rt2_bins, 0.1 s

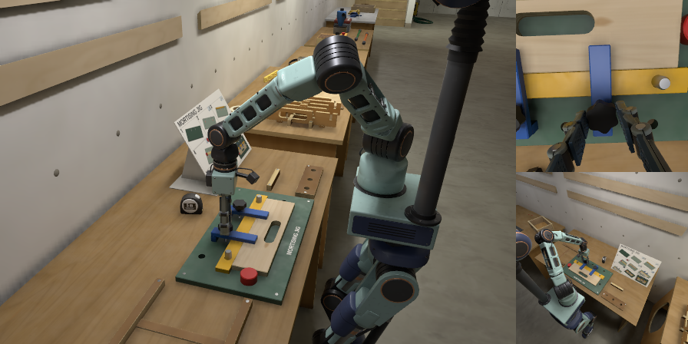R 443 172 922, 1 0 -100, -22 97 0, 40. Base. Camera 92 1099 1615, 24 -85 -47, -96 -28 2

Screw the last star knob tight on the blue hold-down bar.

0 128 128 128 128 128 128 198 128 128 128
